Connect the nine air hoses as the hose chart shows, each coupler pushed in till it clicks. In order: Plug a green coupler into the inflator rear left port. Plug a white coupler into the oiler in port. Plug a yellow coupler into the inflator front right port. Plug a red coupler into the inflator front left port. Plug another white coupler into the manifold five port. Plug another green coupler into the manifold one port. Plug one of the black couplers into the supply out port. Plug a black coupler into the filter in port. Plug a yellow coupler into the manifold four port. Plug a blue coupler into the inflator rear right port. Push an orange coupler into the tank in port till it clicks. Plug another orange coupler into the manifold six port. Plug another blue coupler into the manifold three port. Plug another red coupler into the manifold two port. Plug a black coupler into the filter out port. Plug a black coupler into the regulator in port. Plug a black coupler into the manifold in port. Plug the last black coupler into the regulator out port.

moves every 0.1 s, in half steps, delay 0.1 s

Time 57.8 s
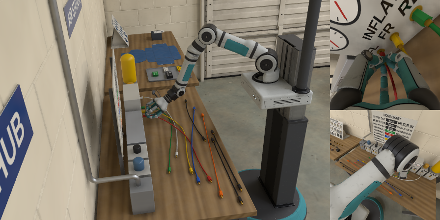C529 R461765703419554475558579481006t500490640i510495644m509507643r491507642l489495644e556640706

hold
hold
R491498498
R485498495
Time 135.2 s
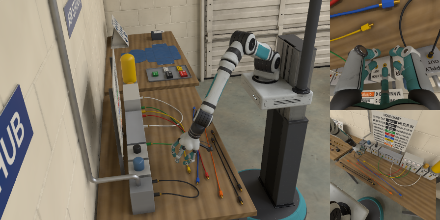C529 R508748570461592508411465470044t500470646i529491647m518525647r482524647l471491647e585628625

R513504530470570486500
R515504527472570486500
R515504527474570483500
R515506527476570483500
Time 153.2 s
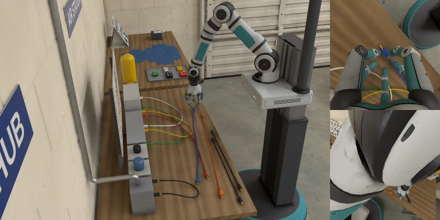C529 R537766739501599513494513401044t500470646i528491647m518525647r482525646l472491647e578613711

R503538495
R503532497
R502524500
R502514500t500501500i498500500m499498500r501499500l502501500
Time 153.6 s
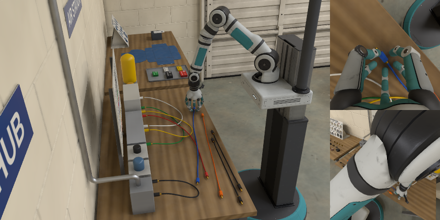C529 R537775738501599513492513401044t500470646i528491647m518525647r482525646l472491647e573619713

Rt500499501i495501500m497495500r503496500l505502500
hold
R502506498i495502500m497496500r503496500l505502500
Rt500502499i498501499m499498499r501499499l502501499
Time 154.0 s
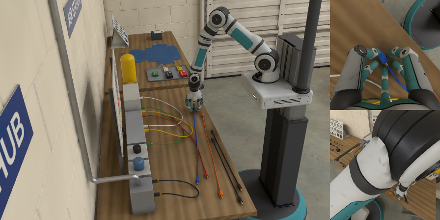C529 R537776739501599514492514401040t500468647i524492647m515521647r484521647l476492647e572620713

Rt500506498i495502497m496495497r503496497l505502497
Rt500509497i491503495m494492495r505493496l509503495
R503504497t500509497
hold
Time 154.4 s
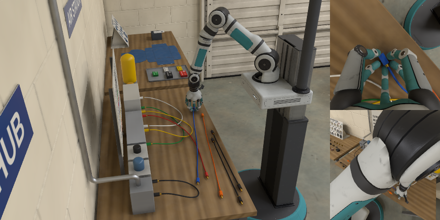C529 R537776739501599514492514401028t500472645i518494643m511515643r488516644l483495643e572620713

Rt500506498r502497499
R503502497500500500500r502498499
R505500495508500498500m498497498l501500500
R505498495516500498500m498496498
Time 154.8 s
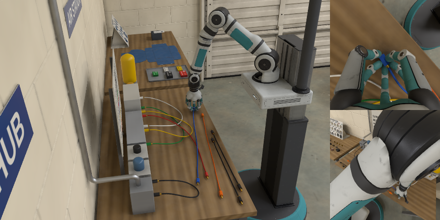C529 R537776739501599515492515401026t500473645i514495642m510514643r489515643l486496642e572620713

R503496493520500499500i499500500m497496498r502498499l502500500
R503492493526500498500
R503490493530500497500
R501492494534500498500i499501500m497495498r503497498l502501499
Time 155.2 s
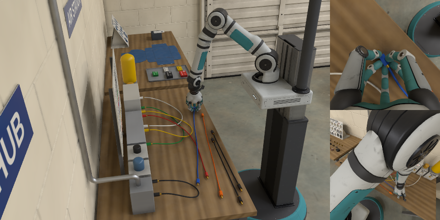C529 R538775738503595531493531405023t500476644i514495642m510513643r489514643l486495643e569620707

R501494494534500498500t500503500i499501500m497497499
R499496494533500499500r502497499
R499496496529500500500i498500500l503501499
R502498498522500499500t500502500i498501500m496497498r503497499
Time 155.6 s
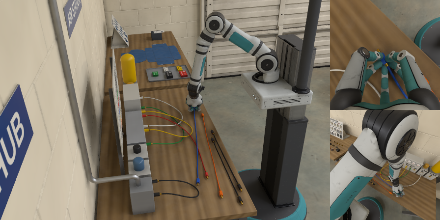C529 R537774737504585553494553416019t500479644i513496642m510511643r490513643l486495643e564623699

Ri497501499l504501499
R502498500t500502499i497501499m496497498
Rm496496498r504497498
Ri497501499l504502498
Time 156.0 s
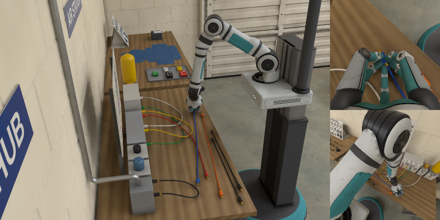C529 R537774737504581559494559420017t500481643i512496643m510511643r490512643l487495643e562625695

Rt500501500
hold
R502500502
Rt500501500m495496497r504497498
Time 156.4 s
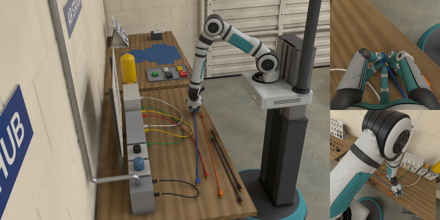C529 R537774737504581559494559420016t500482643i512496643m510510644r490512643l487495643e562625695

Ri496502498
Rl505502498
Rt500501500
Rt500503499i494502497m494495496r505495497l507503497
Rt500511494i483506489m487485488r512485489l518507488
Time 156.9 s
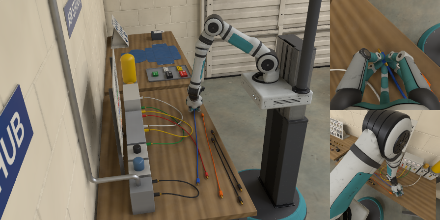C529 R537774737504581559494559420015t500482643i512496643m510510644r490511644l488495644e562625695

R502494500t500520487i472510476m480475475r519475476l529510475
R502484500t500520486i469511472m478473471r521474472l532511471
R502474502r521475473l532512471
R498462502496496499500
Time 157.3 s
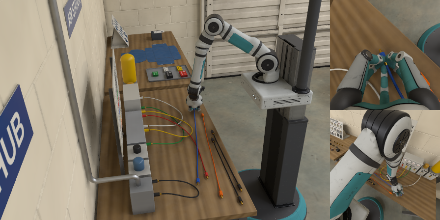C529 R537773737504581559494559420007t500489640i511496643m509507642r491508642l489495643e563624695

R495452503489490498500
R485448506482480500500m478476473
R473450508476470501500
R456458514476462501500
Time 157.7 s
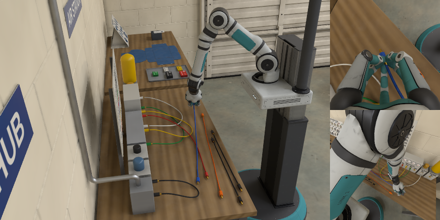C529 R536765737502584555499555416006t500489640i511495643m509507642r491508642l489495643e570615696

R442468515477456505500
R434480515479450509500
R432488516484448510500
R434494517489448513500
